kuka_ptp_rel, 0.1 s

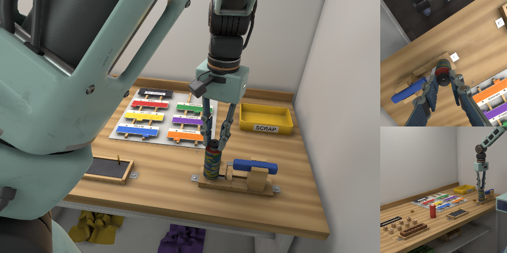R joints 58 35 46 111 -34 48 -157, 452 -168 142, 0 0 -100, 28 96 0, 26. Torso joints 381. Base. Camera -67 -170 541, 81 10 -58, 15 -99 4

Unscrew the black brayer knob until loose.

GRIP(35.5)
